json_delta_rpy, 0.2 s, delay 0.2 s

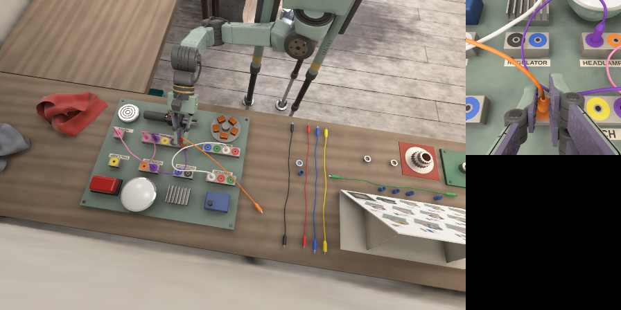R 631 -373 71, 71 -3 -70, -4 -100 0, 11. Base. Camera 932 -192 772, -35 -1 -94, -12 99 4

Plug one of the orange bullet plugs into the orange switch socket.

{"arm": {"position": {"x": 1.1, "y": 0.5, "z": -2.7}, "rotation": {"roll": -0.3, "pitch": 0.3, "yaw": 0.3}, "grip": 0.04}}
